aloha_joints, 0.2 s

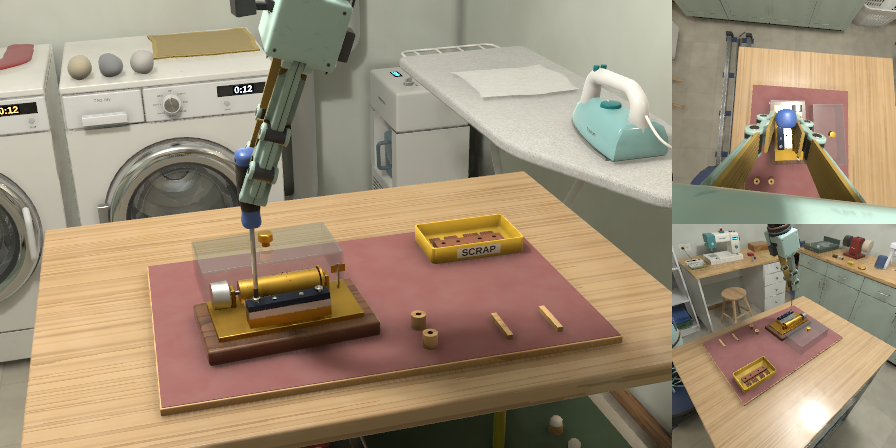R joints 41 27 110 23 29 -57, 655 -468 244, 33 -4 -94, -6 -100 2, 32. Torso joints 145. Camera 755 580 652, -17 -90 -41, -98 20 -3
[0.724, 0.463, 1.923, 0.396, 0.506, -0.992, 0.18, 0.145]

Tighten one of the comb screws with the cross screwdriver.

[0.692, 0.456, 1.944, 0.276, 0.450, -0.658, 0.00, 0.145]
